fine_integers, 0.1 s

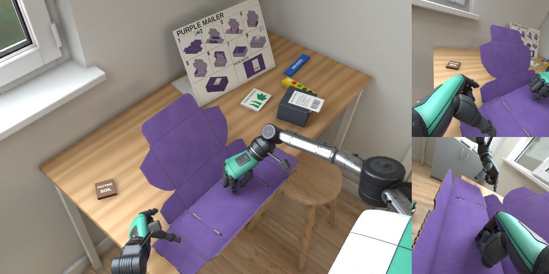R 614 -209 15, -2 15 -99, 22 97 14, 0, tips 21 44 80, 17 48 125, 6 44 75, -10 40 66, -22 39 59. L 613 43 64, 3 -74 -67, -100 -3 -1, 70, tips 15 12 123, 15 -101 125, 7 -44 75, -10 -40 66, -21 -39 60. Base. Camera 95 283 1014, 55 -40 -73, -59 -81 0
61363,-20895,1540,-3373,-30740,-2239,0,2097,4375,8033,1708,4825,12467,600,4362,7453,-979,4024,6607,-2188,3863,5949,61256,4335,6356,17549,-17092,7844,6951,1549,1202,12305,1520,-10145,12505,664,-4354,7486,-990,-3999,6601,-2093,-3884,5994,0,0,0

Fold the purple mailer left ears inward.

61176,-21123,216,-3344,-30691,-2023,0,2097,4386,8016,1605,4859,12474,596,4385,7466,-978,4024,6599,-2182,3865,5942,61737,2945,4819,17509,-17120,7813,6924,1466,1159,12302,1564,-10551,12326,652,-4347,7511,-997,-4013,6622,-2062,-3863,6018,6,-3,-1
